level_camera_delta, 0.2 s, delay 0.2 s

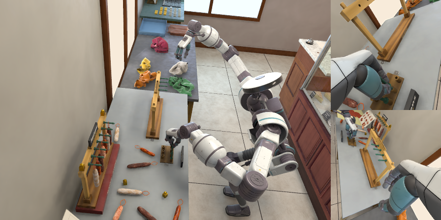R 215 987 1913, 0 100 0, -74 0 -68, 37, tips 22 29 153, 30 87 155, 6 86 154. L 146 1253 1212, 0 100 0, 73 0 -68, 0, tips 22 -47 152, 25 -70 154, 8 -53 89. Base. Camera 1332, 5 62 78, 100 -8 0

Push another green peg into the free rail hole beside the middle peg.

R500500500t500500500i500500500m500500500 L494462557500501522500t501491497i501510497m500500495 B500500500
